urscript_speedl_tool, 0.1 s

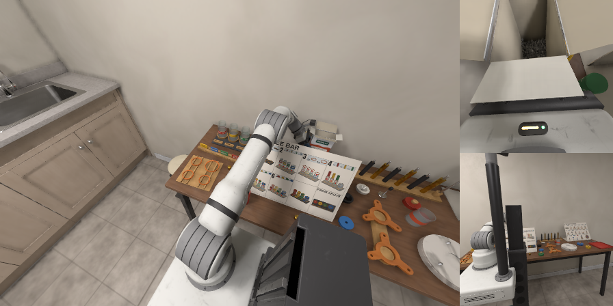R 465 654 655, 69 66 -31, -41 0 -91, 51. Base. Head -66 47. Camera 757, 0 73 68, 100 0 0

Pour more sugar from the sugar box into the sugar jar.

speedl(in_tool([0.163, 0.017, -0.148, 0.00, 0.00, 0.00]), a=5)
rq_move(147)
set_base([0.000, 0.000, 0.00])
set_head([0.00, 0.00])
